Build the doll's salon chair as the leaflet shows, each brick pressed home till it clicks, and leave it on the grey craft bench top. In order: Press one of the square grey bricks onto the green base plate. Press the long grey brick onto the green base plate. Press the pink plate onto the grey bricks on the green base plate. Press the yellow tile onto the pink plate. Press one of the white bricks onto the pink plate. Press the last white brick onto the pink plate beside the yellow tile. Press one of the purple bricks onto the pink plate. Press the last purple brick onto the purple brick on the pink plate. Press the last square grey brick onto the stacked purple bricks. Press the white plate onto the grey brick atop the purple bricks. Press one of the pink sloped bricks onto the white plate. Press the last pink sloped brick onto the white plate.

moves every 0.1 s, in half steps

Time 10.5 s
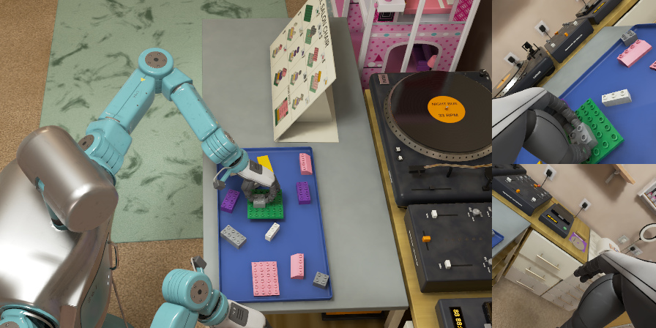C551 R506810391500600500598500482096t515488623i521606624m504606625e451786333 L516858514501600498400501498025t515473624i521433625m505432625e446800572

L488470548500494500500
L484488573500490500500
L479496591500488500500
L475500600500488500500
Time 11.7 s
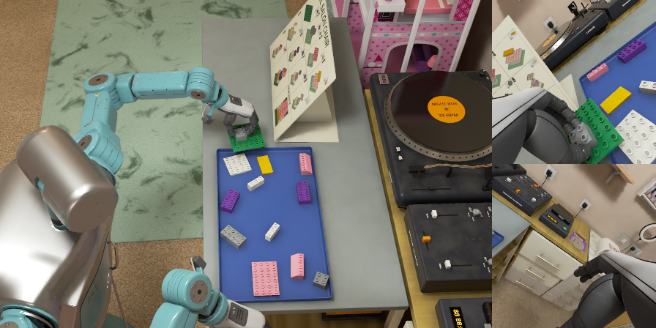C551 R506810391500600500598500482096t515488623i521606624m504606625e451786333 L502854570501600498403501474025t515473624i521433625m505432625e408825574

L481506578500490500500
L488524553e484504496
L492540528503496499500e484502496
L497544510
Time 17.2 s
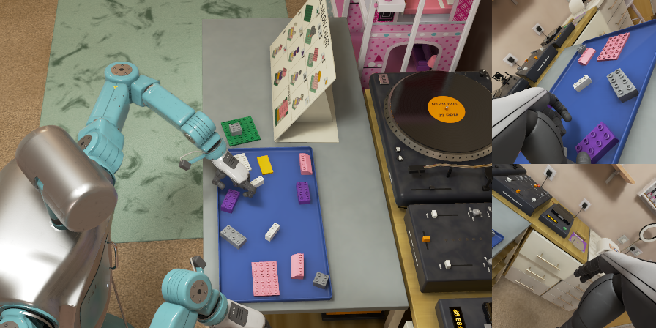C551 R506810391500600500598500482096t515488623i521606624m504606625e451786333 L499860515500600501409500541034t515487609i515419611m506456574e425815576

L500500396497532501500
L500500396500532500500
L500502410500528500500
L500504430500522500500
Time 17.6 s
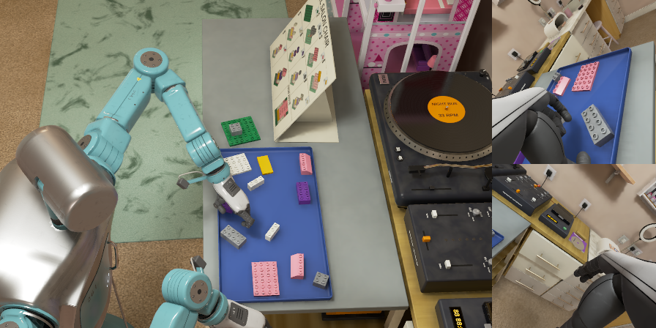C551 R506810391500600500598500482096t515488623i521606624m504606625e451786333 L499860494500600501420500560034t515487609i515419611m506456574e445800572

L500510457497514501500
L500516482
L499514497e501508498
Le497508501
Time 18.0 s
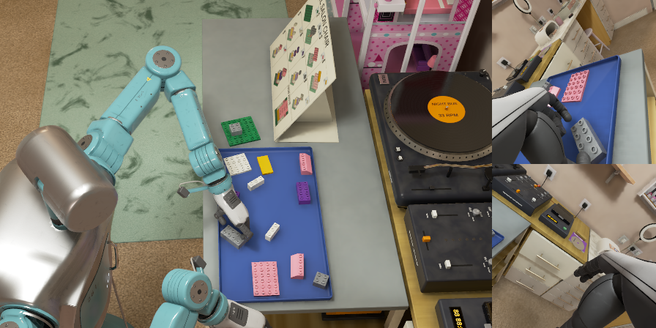C551 R506810391500600500598500482096t515488623i521606624m504606625e451786333 L499862489500600500424500565034t515487609i515419611m506456574e452796569

L500500500
hold
hold
hold
L501506498
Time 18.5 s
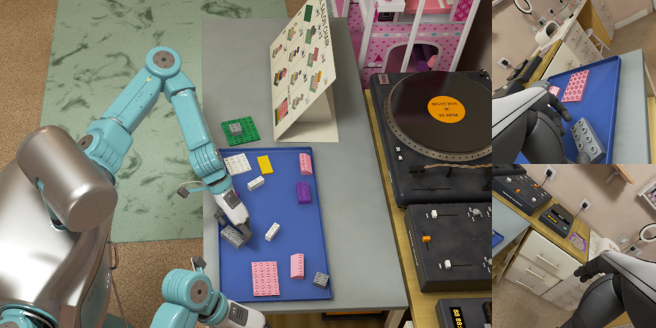C551 R506810391500600500598500482096t515488623i521606624m504606625e451786333 L499863489500600500424500565034t515487609i515419611m506456574e452796569

L502512496
L503516499
L502516501
L500514500
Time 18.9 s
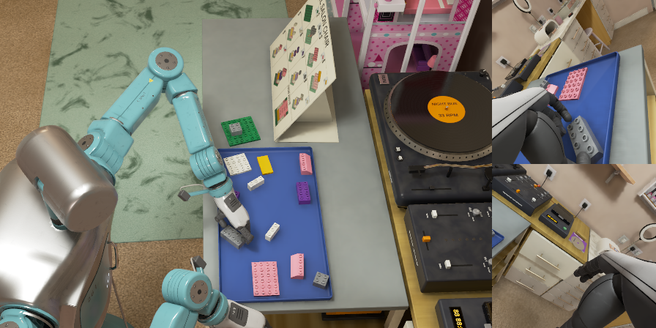C551 R506810391500600500598500482096t515488623i521606624m504606625e451786333 L500866488500600500424500565034t515487609i515419611m506456574e453797568

L500510500
L500506500
hold
hold
L500502500t501494497
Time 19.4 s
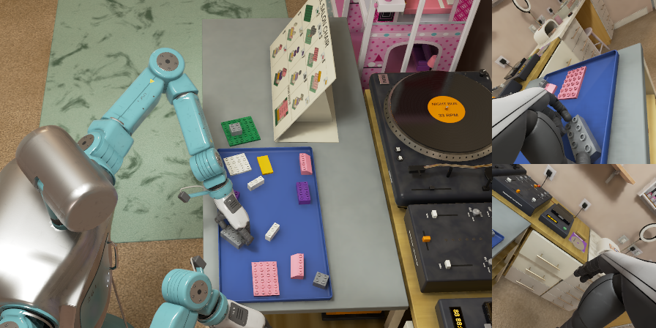C551 R506810391500600500598500482096t515488623i521606624m504606625e451786333 L500867488500600500424500565034t515487609i515419611m506456574e453797568

L500504500
hold
Lt499500500i500505499
Lt499498501i501508499m500500498
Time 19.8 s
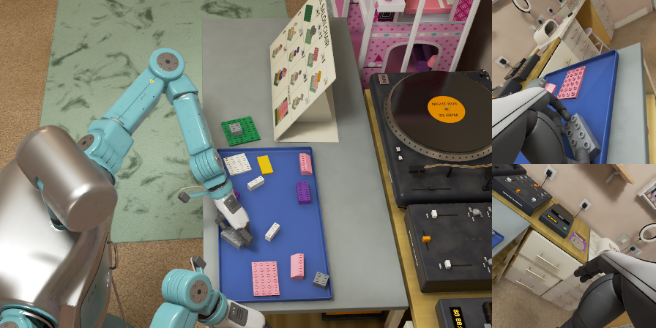C551 R506810391500600500598500482096t515488623i521606624m504606625e451786333 L499867488500600500424500565032t516484607i515418610m506456574e453797568

L500500500t499497501i501510499m500500497
L500486500t500495499i501509498m500500497
L501470503t500494499m500500497
L502456510501502498500m500500497
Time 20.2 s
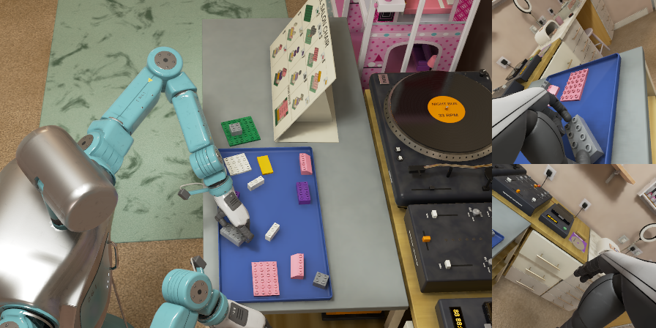C551 R506810391500600500598500482096t515488623i521606624m504606625e451786333 L500863489500600500424500565033t516486608i515420611m506456570e452796569

L500454521501504498500
L503470547500508500500m500500497
L506488575499512502500
L508498597500516500500m500500497
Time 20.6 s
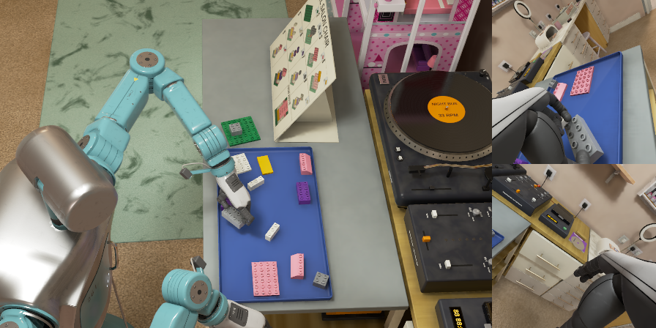C551 R506810391500600500598500482096t515488623i521606624m504606625e451786333 L500858501500600499429500570033t516486608i515420610m506456567e441803574

L509500604500518500500
L508500606502518501500m500500497e436548509
L510500607502518501500
L509500608503518499500
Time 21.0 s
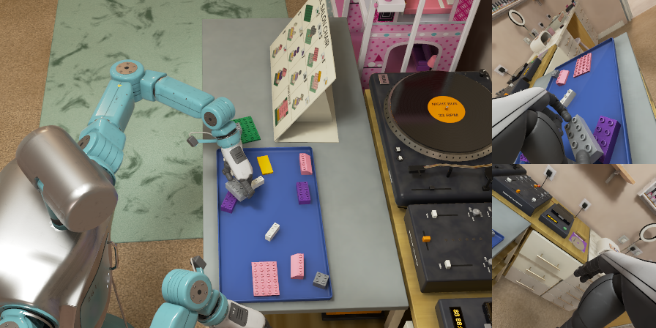C551 R506810391500600500598500482096t515488623i521606624m504606625e451786333 L502858523500600499438501579033t516486608i515420610m506456564e427814576

L510500607503518499500m500499498
L510500607502518501500
L510500607503518499500
L510500607503518499500
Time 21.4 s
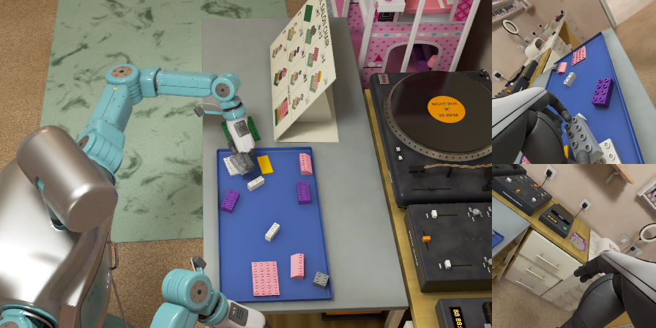C551 R506810391500600500598500482096t515488623i521606624m504606625e451786333 L504858546500600499449501586033t516486608i515420610m506455562e424818576

L510500607502518501500
L510500607502518501500
L510500607503518499500
L510500607504518500500
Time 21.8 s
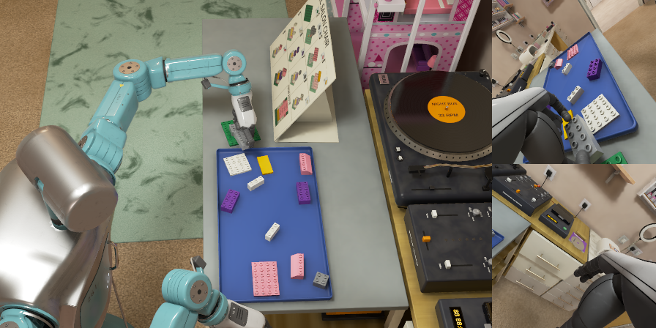C551 R506810391500600500598500482096t515488623i521606624m504606625e451786333 L505858568501600499461502592033t516486608i515420610m506455562e430814576

L509502604504516502500
L508502588504514502500
L506504566503510499500
L506510537503506499500
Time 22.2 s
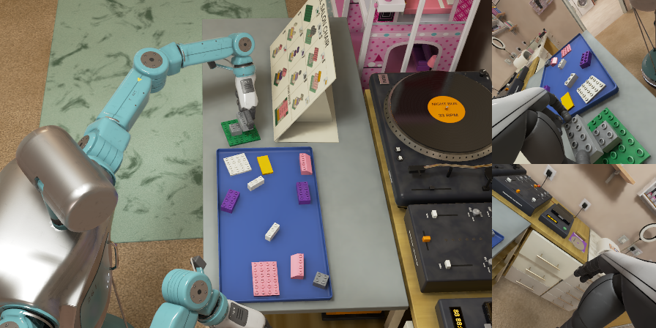C551 R506810391500600500598500482096t515488623i521606624m504606625e451786333 L506858584500600499469501595033t516486608i515420610m506455562e443801573

L503516515
L503512504
hold
L500502500502500501500
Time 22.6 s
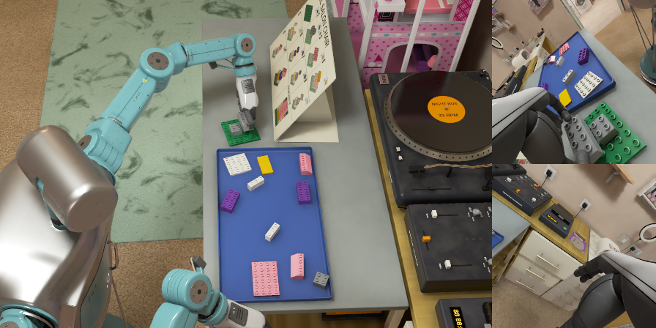C551 R506810391500600500598500482096t515488623i521606624m504606625e451786333 L507860585500600500470500595033t516486608i515420610m506455562e446800572

hold
hold
L504502497502502501500
L506504497501504503500
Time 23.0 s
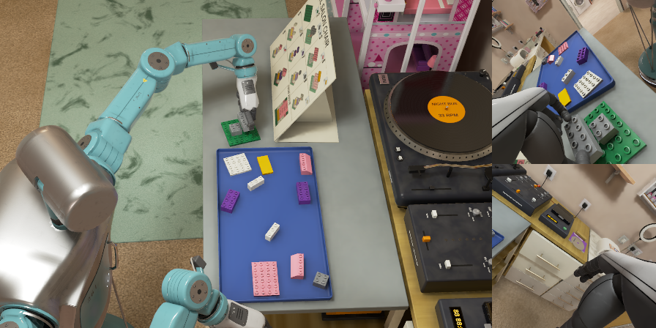C551 R506810391500600500598500482096t515488623i521606624m504606625e451786333 L507861585500600501470499596033t516486608i515420610m506455562e446800572

L506502497501504503500
L503502499
L500508500
L498516499
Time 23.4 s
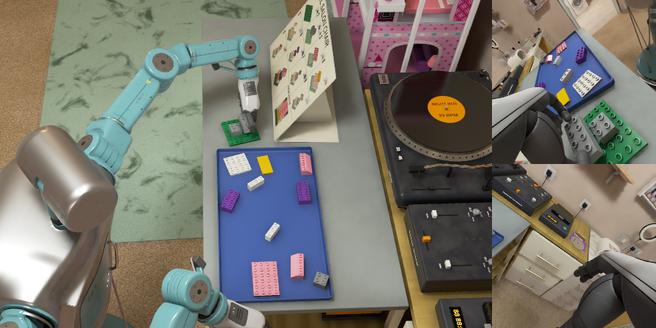C551 R506810391500600500598500482096t515488623i521606624m504606625e451786333 L508862585499600501472499596033t516486608i515420610m506455562e449799571

L498520499
L496520498
L498514499
L498508499
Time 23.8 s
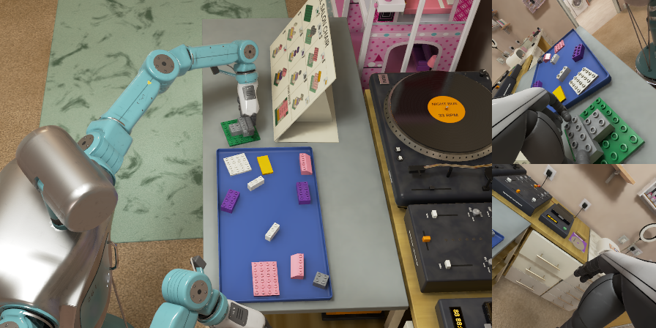C551 R506810391500600500598500482096t515488623i521606624m504606625e451786333 L507865585499600501472499596033t516486608i515420610m506455562e449800571

L499504502
hold
L500502500
L502502496
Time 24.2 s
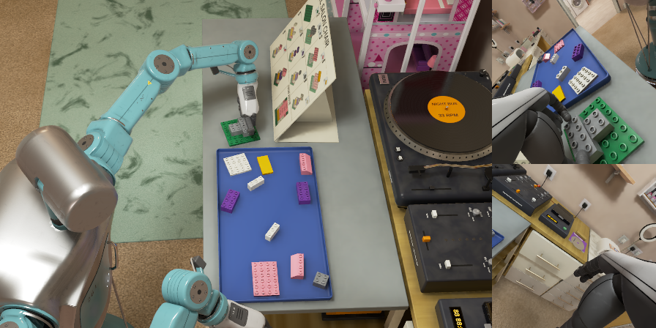C551 R506810391500600500598500482096t515488623i521606624m504606625e451786333 L507866585499600501472499596033t516486608i515419610m506455562e449801571

L501502498
hold
L499504502
hold
hold
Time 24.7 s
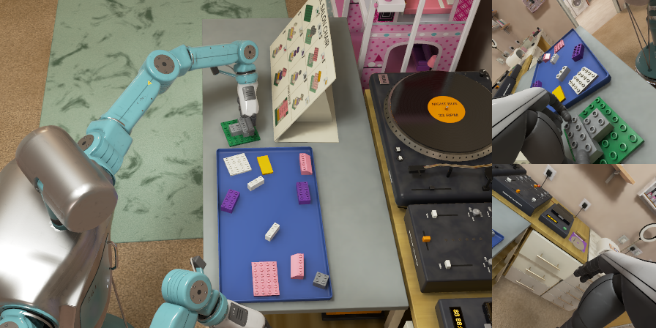C551 R506810391500600500598500482096t515488623i521606624m504606625e451786333 L507866585499600501472499596033t516485608i515419610m506455562e449801571

L499516502
L499528502
L499532502
L499534502502500501500
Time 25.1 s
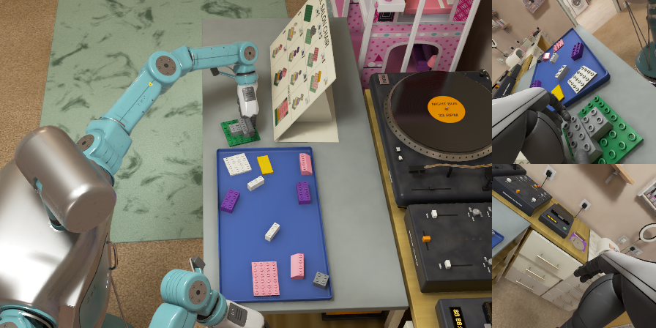C551 R505810391500600500598500482096t515488623i521606624m504606625e451786333 L507867585499600501472499596033t516485607i515419609m506455562e450801570

L500534500509500505500
L504506505500500500500
L503504504494500499500
hold
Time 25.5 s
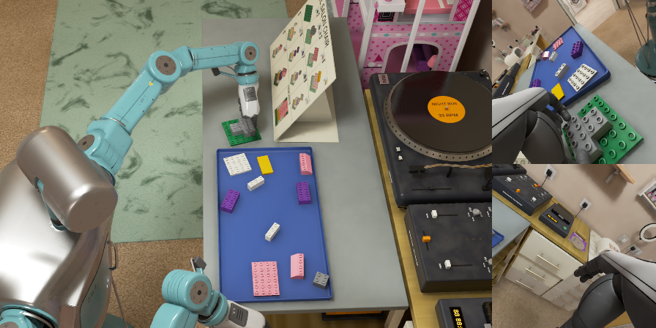C551 R506810391500600500598500482096t515488623i521606624m504606625e451786333 L508867585499600502472498596033t517485607i515419609m506455562e450801570

L498506499
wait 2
L500504500
L500502500
Lt500495499i501506499
L500500500t500498500i500502500
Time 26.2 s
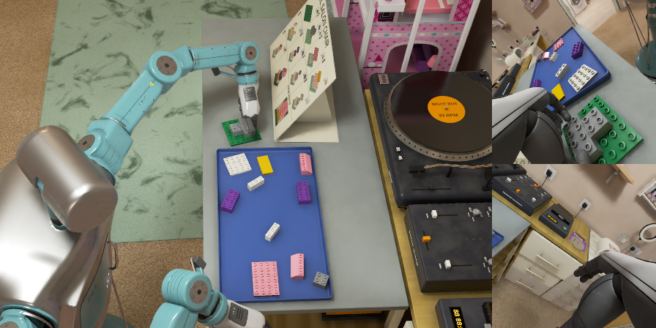C551 R506810391500600500598500482096t515488623i521606624m504606625e451786333 L508867585499600502472498596033t516485608i515419610m506455562e450801570

L500498500497500501500t500501500i500500501
L500496500t500502502i500499502
L500492500i500497503
L500484500t500503505i500496505
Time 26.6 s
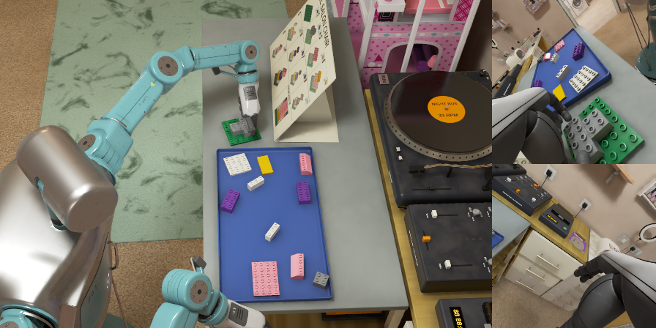C551 R506810391500600500598500482096t515488623i521606624m504606625e451786333 L508866585499600501472499596035t516486609i515418612m506455562e451801570

L499480502t500503505
L500478500t499504505
L500480500t498503503
L500486500t499502502m500501503
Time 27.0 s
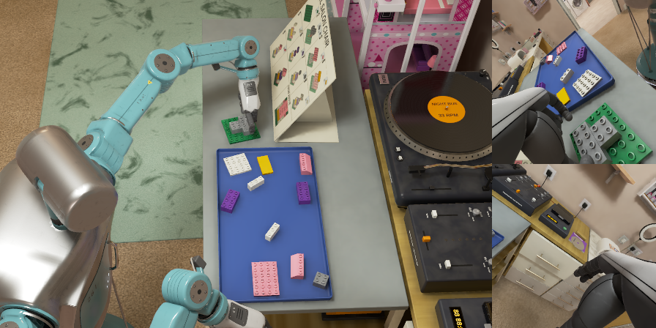C551 R506810391500600500598500482096t515488623i521606624m504606625e451786333 L508862585499600501472499596040t516490615i515415616m506455562e449799570

Lm500502507
L500500500m500502508
Li500501501m500501507
Lt500497497i500503497m500500506
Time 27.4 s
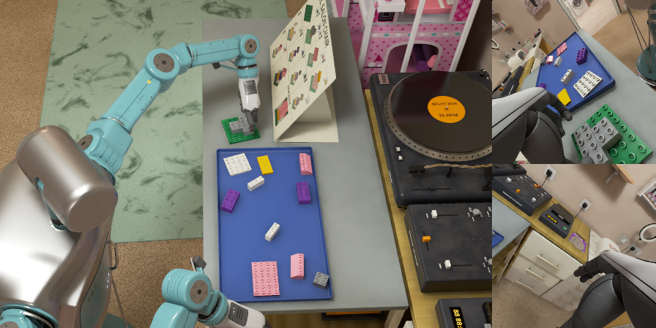C551 R506810391500600500598500482096t515488623i521606624m504606625e451786333 L508861585499600501472499596040t515491616i515415616m506457570e449799570

L501496494500498500500t500496499i500504500m500499504
L501492485499496502500t500489499i501511498m500499500
L503496461499488502500t500498496i500502497m500499501
L504500432500480500500t501494499i501506498m500500499
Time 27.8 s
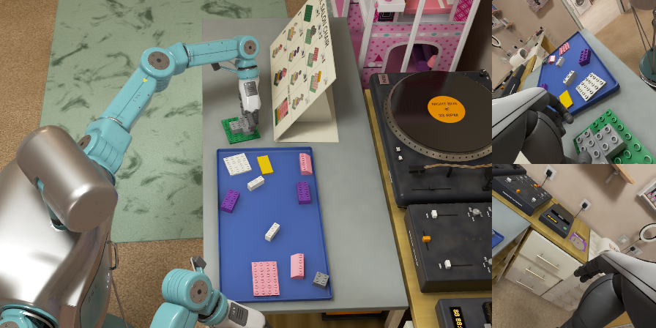C551 R506810391500600500598500482096t515488623i521606624m504606625e451786333 L508860583498600500470499595030t515485614i516422615m506456573e445800572

L509500410501472498500t501489498i501510497m500500497
L511498397501468498500t500502499i500497500m500500501
L511500393500468500500t500499499i500501499m500500499e455552504
L511500393500468500500t500504496i500496496m500500503e468530501
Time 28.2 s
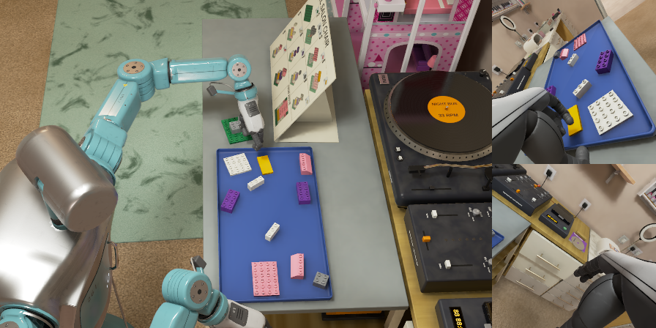C551 R506810391500600500598500482096t515488623i521606624m504606625e451786333 L510860561498600501448498586026t516481612i516424612m506456573e432814575

L508500394498468499500t499505498i499495498e477516501
L507502393498468499500i499494500
L509504392498468499500
R500500500 L509502392498466499500t500502500
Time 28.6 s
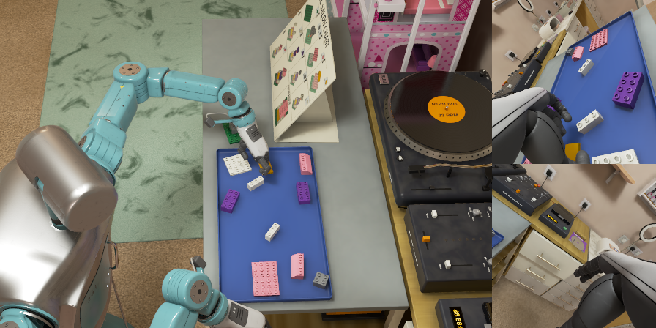C551 R506810391500600500598500482096t515488623i521606624m504606625e451786333 L512860541499600501432499573032t515485609i515420610m506456574e429815575

L507502393499466502500
L507504393499468502500
L508504394500468500500
L510502395498466499500
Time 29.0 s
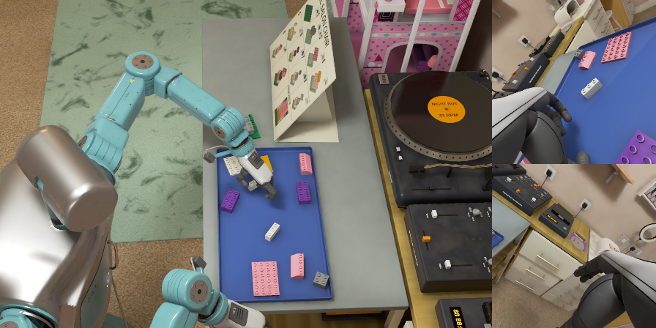C551 R506810391500600500598500482096t515488623i521606624m504606625e451786333 L515860516499600501415499552033t515486609i515419611m506456574e439804574

L510502395498466499500e597412456
L508502394497468501500e606424436
L509502392497468501500e610440420
L511502393498466499500
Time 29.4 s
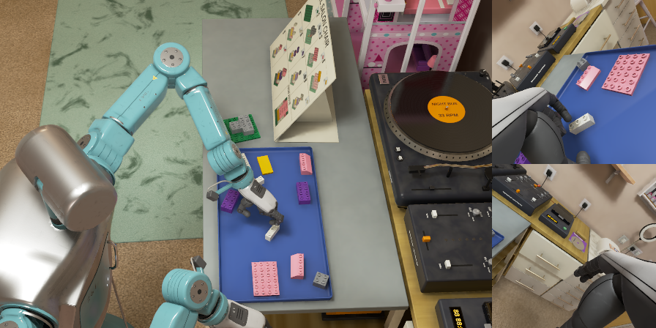C551 R506810391500600500598500482096t515488623i521606624m504606625e451786333 L517860493499600501405498531034t515486609i515419611m506456574e461787561

L511502393498466499500
L510500395498466499500
L510500395498466499500
L509500401499468497500
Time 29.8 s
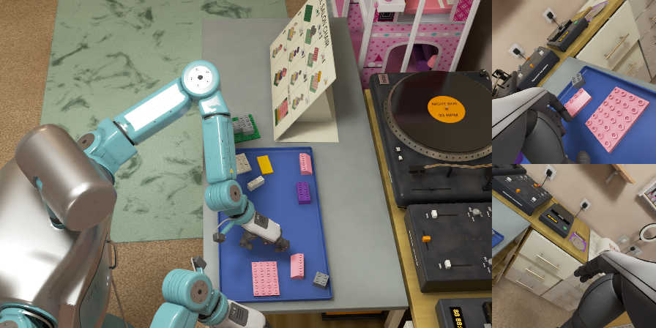C551 R506810391500600500598500482096t515488623i521606624m504606625e451785333 L519861471499600500400499507034t515486609i515419611m506456574e481780537

L507506422500476500500e546514413
L505512448500484500500e533552459
L502518474e521558486
L502518492e509538500
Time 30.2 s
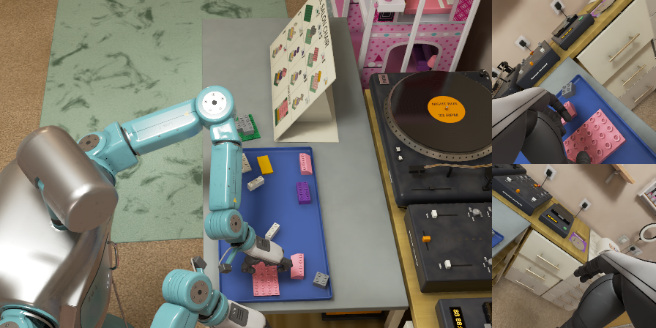C551 R506810391500600500598500482096t515488623i521606624m504606625e451786333 L520863458499600500400499494034t515486609i515419611m506456574e488788525

L500512500
hold
hold
L500502500
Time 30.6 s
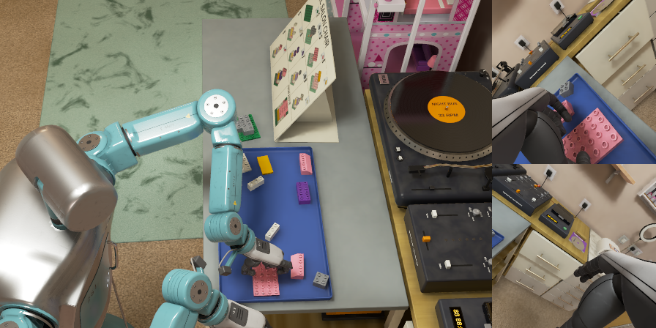C551 R506810391500600500598500482096t515488623i521606624m504606625e451786333 L520864458500600500400500494034t515486609i515419611m506456574e489790525

hold
L500510500
L499518502
L499524502
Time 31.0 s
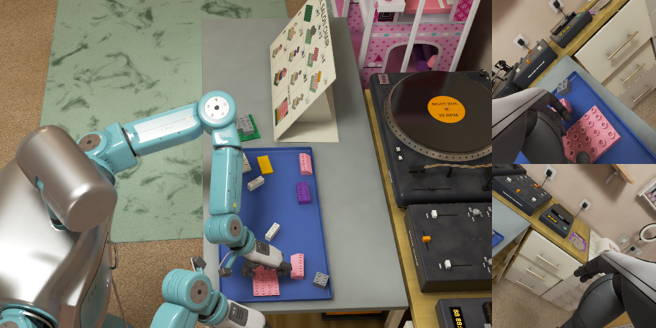C551 R506810391500600500598500482096t515488623i521606624m504606625e451786333 L520867459499600500400499494034t515486609i515419611m506456574e489791525

L500522500e504522502
L500516500
L501510503
L500506500
